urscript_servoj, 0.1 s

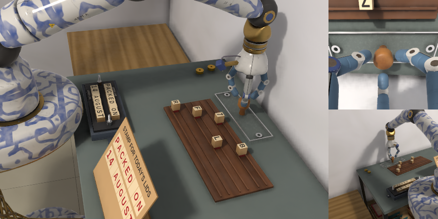R joints 11 60 17 57 -15 65 -59, 671 -30 868, -1 1 -100, 45 89 0, 40, tips 0 -28 146, 25 14 146, -24 14 146. Torso joints 527. Base. Camera 199 -832 1499, 23 76 -61, 96 -27 3
servoj([0.1875, 1.0457, 0.2919, 1.0006, -0.2697, 1.1353, -1.0212])
rq_move(183)
set_thumb([0.000, -0.028, 0.146])
set_index([0.025, 0.014, 0.146])
set_middle([-0.024, 0.014, 0.146])
set_torso([0.527])
set_base([0.000, 0.000, 0.0000])

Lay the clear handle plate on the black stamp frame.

servoj([0.1866, 1.0604, 0.2891, 1.0043, -0.2721, 1.1167, -1.0201])
rq_move(198)
set_thumb([0.000, -0.026, 0.146])
set_index([0.022, 0.013, 0.145])
set_middle([-0.021, 0.012, 0.145])
set_base([0.000, 0.000, -0.0001])
